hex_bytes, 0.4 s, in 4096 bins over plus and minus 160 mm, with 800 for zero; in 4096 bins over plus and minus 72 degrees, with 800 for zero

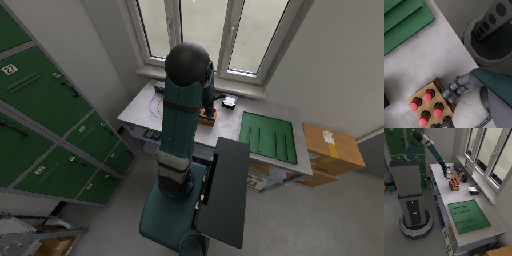R 125 618 608, 15 50 85, 3 86 -51, 52, tips 15 14 124, 24 80 125, 7 81 126. Base. Head -72 54. Camera 1606, 0 81 58, 100 0 0

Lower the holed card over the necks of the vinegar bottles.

done
